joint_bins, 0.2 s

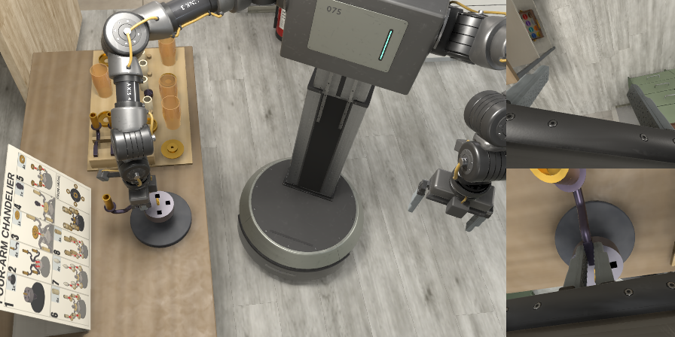R joints 90 40 -123 78 -57 8 11, 564 -395 118, 0 1 -100, -87 -49 0, 11. L joints 134 34 -124 105 -75 32 155, 506 291 444, 0 0 -100, 0 100 0, 110. Torso joints 893. Base. Camera 1109 33 1369, -52 -13 -85, -34 94 6

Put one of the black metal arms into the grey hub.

126 127 128 126 129 128 127 0 128 128 128 128 128 128 128 255 128 128 128 128
